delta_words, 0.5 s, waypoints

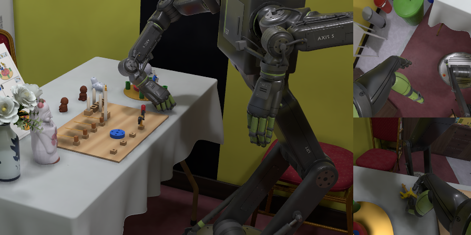R 4 896 2093, 24 90 36, 83 0 -56, 12, tips 17 27 107, 18 66 107, 6 43 75, -10 40 66, -21 39 59. L 263 606 1357, 38 83 42, 55 -56 62, 96, tips 15 12 123, 21 -106 124, 4 -106 125, -13 -107 122, -28 -104 102. Base. Camera 1635, 2 41 91, 100 -6 0

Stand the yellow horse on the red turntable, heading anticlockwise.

R down 3 tipaway 0 close 1t500500500i500500500m500500500r500500500l499500500 L right 0 B500500500
